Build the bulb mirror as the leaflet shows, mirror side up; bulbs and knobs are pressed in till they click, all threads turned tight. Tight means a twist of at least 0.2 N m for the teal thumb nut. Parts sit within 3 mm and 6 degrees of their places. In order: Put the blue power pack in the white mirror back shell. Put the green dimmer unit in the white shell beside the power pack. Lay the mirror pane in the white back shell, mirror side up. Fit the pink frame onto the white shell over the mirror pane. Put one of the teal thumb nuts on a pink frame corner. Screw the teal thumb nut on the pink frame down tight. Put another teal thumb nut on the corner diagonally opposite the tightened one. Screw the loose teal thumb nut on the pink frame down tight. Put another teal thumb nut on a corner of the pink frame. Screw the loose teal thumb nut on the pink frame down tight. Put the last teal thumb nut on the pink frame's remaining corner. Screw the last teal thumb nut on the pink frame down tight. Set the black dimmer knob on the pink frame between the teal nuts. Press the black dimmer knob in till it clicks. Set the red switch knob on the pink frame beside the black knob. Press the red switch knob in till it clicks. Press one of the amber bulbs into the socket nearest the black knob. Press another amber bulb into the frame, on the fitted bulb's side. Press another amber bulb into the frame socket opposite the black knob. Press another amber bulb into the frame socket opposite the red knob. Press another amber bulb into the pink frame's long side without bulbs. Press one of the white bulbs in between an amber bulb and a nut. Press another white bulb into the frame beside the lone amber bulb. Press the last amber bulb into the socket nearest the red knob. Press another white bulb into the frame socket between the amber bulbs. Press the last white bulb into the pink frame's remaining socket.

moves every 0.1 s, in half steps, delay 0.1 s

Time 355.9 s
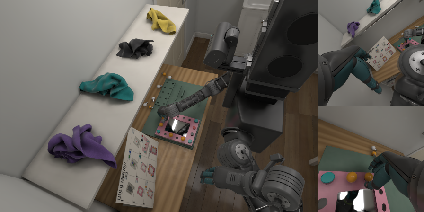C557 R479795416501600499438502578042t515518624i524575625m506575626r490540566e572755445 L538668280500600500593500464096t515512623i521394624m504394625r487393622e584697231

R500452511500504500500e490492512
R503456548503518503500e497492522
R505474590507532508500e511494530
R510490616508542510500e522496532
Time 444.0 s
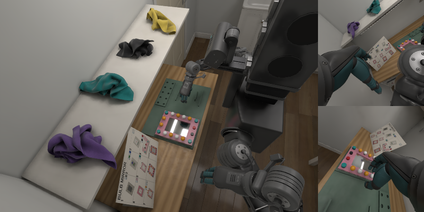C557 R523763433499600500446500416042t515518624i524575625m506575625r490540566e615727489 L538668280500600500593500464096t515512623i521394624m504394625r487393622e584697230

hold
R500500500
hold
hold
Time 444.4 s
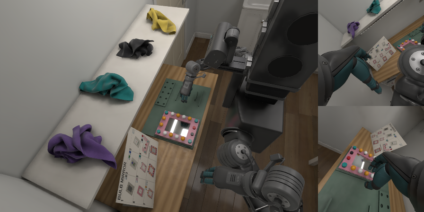C557 R523763433499600501447500415042t515518624i524575625m506575625r490540566e615727489 L538668280500600500593500464096t515512623i521394624m504394625r487393622e584697230

hold
hold
hold
hold
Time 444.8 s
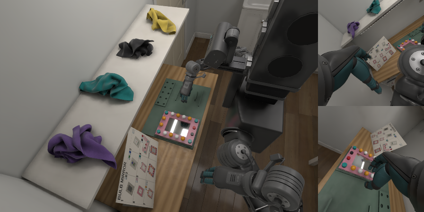C557 R523763433499600501447500415042t515518624i524575625m506575625r490540566e615727489 L538668280500600500593500464096t515512623i521394624m504394625r487393622e584697230

hold
hold
hold
hold
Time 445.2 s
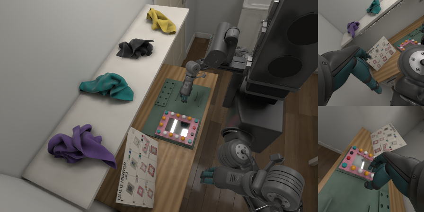C557 R523763433499600501447500415042t515518624i524575625m506575625r490540566e615727489 L538668280500600500593500464096t515512623i521394624m504394625r487393622e584697230

done
